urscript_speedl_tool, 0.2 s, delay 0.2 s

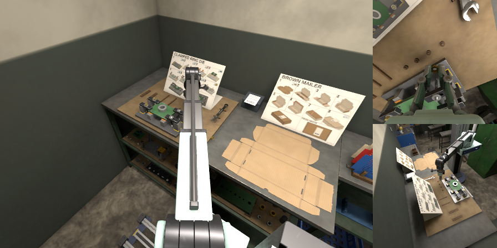R 31 686 861, 0 100 1, 41 1 -91, 16. Base. Camera 792, 0 70 72, 100 0 0

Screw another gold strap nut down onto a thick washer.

speedl(in_tool([-0.139, -0.055, -0.065, 0.02, 0.03, -1.19]), a=5)
rq_move(232)
set_base([0.000, 0.000, 0.00])
